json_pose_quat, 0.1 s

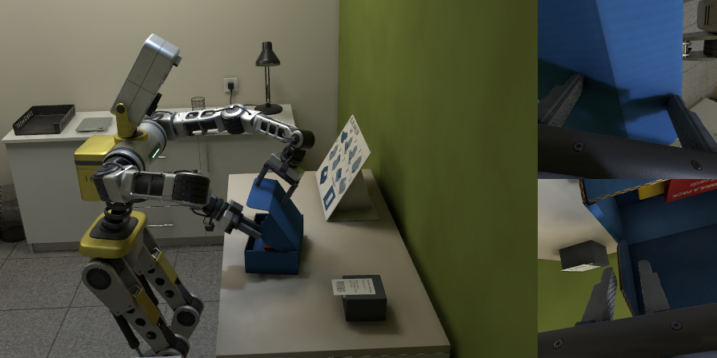R 443 -112 141, 85 -1 -53, 2 100 2, 26. L 472 17 215, -49 1 -87, -80 40 45, 94. Base. Camera 682 -1720 1059, -11 90 -41, 99 11 -3
{"right": {"position": [0.443, -0.112, 0.141], "rotation": [0.485, 0.015, 0.875, 0.002], "gripper": 0.026}, "left": {"position": [0.472, 0.017, 0.215], "rotation": [0.207, 0.531, -0.809, -0.143], "gripper": 0.094}, "base": [0.000, 0.000, 0.000]}

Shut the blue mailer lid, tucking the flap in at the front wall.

{"right": {"position": [0.437, -0.112, 0.145], "rotation": [0.486, 0.016, 0.874, 0.001], "gripper": 0.030}, "left": {"position": [0.466, 0.016, 0.199], "rotation": [0.188, 0.522, -0.822, -0.128]}}
